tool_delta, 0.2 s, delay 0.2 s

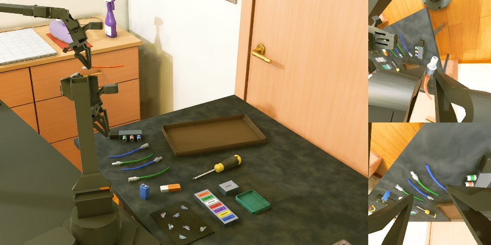R -247 853 1443, 50 85 -18, -8 25 97, 56. L -336 709 1672, 42 88 -23, 0 25 97, 13. Camera 1751, 1 49 87, 100 -2 0

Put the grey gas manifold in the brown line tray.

R532586507485480502500 L500500500500499500490
